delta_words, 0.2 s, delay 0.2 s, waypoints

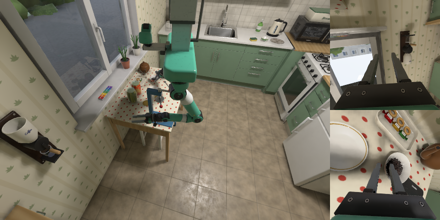R -124 1110 1494, -57 79 21, -22 -39 89, 26. L -241 888 698, -99 10 -1, 1 0 -100, 38. Base. Camera 1174, 0 75 67, 100 0 0

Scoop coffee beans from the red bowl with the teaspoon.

R left 1 down 15 away 6 tipright 1 L right 0 B500500500
